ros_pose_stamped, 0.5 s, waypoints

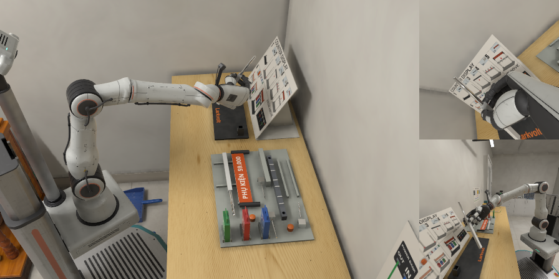R 778 -6 226, 65 74 -17, 60 -63 -50, 10, tips 22 51 176, 34 82 178, 9 82 178, -15 61 79, -31 60 73. Base. Camera -112 -1056 1168, 42 60 -68, 80 -60 -3
pose: {position: {x: 0.7779, y: -0.0064, z: 0.2265}, orientation: {x: -0.755, y: -0.124, z: -0.495, w: 0.411}}
gripper: {position: 0.0099}
thumb: {thumb_x: 0.0219, thumb_y: 0.0511, thumb_z: 0.1762}
index: {index_x: 0.0339, index_y: 0.0825, index_z: 0.1778}
middle: {middle_x: 0.0094, middle_y: 0.0821, middle_z: 0.1775}
ring: {ring_x: -0.0147, ring_y: 0.0606, ring_z: 0.0793}
little: {little_x: -0.0314, little_y: 0.0596, little_z: 0.0725}
base: {forward: 0.0000, left: 0.0000, turn_left: 0.000}

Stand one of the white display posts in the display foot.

pose: {position: {x: 0.8542, y: 0.1092, z: 0.2569}, orientation: {x: -0.701, y: -0.367, z: -0.539, w: 0.290}}
gripper: {position: 0.0000}
thumb: {thumb_x: 0.0280, thumb_y: 0.0783, thumb_z: 0.1660}
index: {index_x: 0.0308, index_y: 0.0665, index_z: 0.1717}
middle: {middle_x: 0.0080, middle_y: 0.0664, middle_z: 0.1698}
ring: {ring_x: -0.0142, ring_y: 0.0604, ring_z: 0.0793}
little: {little_x: -0.0308, little_y: 0.0595, little_z: 0.0726}
base: {forward: -0.0002, left: 0.0001, turn_left: 0.000}
